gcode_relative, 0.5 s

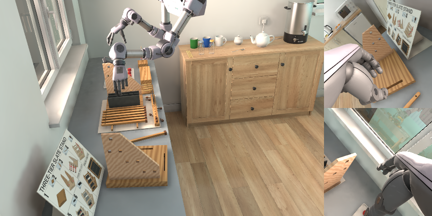R 401 -276 396, 8 -2 -100, 100 0 8, 96, tips 15 -12 123, 26 105 124, 5 106 125, -16 106 122, -40 102 103. L 612 376 342, 0 0 -100, -38 -93 0, 32, tips 15 -23 124, 23 -70 125, 5 -71 125, -11 -40 66, -27 -38 59. Base. Camera 992 1837 1083, -34 -80 -50, -90 42 -6

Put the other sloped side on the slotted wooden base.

T2 G91 G1 X0.0 Y0.0 Z0.0 A0.0 B0.0 C0.0 S32.3
M100 (base) -45.8 -152.4 0.1
